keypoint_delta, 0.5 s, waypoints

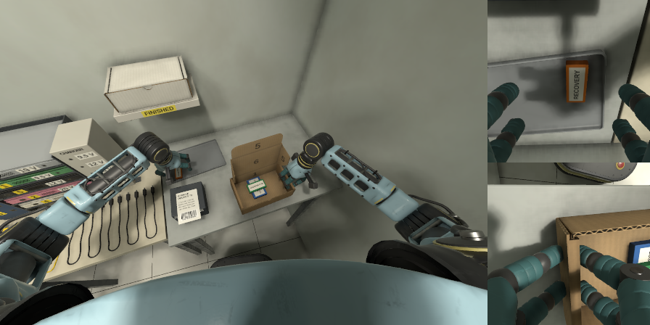R 180 629 309, -20 98 -6, -93 -21 -32, 5, tips 19 -11 131, 19 10 132, -19 12 131, -19 -9 131. L -272 598 358, -7 96 28, -97 0 -26, 86, tips 18 51 131, 19 -51 131, -19 -50 131, -19 50 131. Base. Head -7 57. Camera 1479, 0 84 54, 100 0 0

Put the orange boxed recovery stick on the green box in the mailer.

R500500500495498498504500501t500508497i500485493m500485493r500513494 L484535530538501510460501490t500478500i500521500m500520500r500480500
